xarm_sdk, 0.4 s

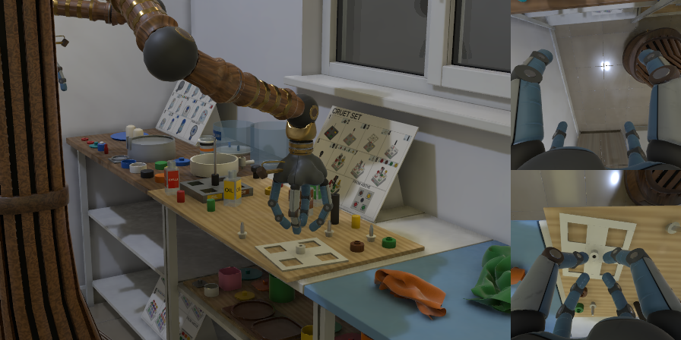R 437 -554 94, 0 0 -100, 71 70 0, 45, tips 0 -32 179, 32 0 179, 0 32 179, -32 0 179. L 111 653 310, 0 1 -100, 66 -75 0, 195, tips 0 110 179, 110 0 179, 0 -110 179, -110 0 179. Base. Camera -548 -2062 698, 48 84 -25, 87 -49 0
right.set_servo_cartesian([436.6, -553.7, 94.0, 179.9, 0.0, 134.7])
right.set_gripper_position(194)
right.move_thumb(0.0, -32.3, 178.5)
right.move_index(31.9, -0.2, 178.6)
right.move_middle(0.2, 31.9, 179.1)
right.move_ring(-32.3, 0.2, 178.7)
left.set_servo_cartesian([110.7, 653.4, 310.3, -179.7, -0.1, 41.2])
left.set_gripper_position(850)
left.move_thumb(0.0, 109.7, 178.9)
left.move_index(109.7, 0.0, 178.9)
left.move_middle(0.0, -109.8, 178.8)
left.move_ring(-109.8, 0.0, 178.8)
base.move(0.0, 0.0, 0.0)

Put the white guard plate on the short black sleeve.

right.set_servo_cartesian([436.6, -556.2, 48.1, 180.0, 0.0, 134.6])
right.set_gripper_position(150)
right.move_thumb(0.0, -27.7, 177.3)
right.move_index(24.8, -0.2, 176.1)
right.move_middle(0.2, 23.3, 176.2)
right.move_ring(-24.9, 0.2, 176.2)
left.set_servo_cartesian([111.0, 653.2, 310.4, -179.8, -0.1, 41.2])
base.move(0.0, -0.2, 0.0)
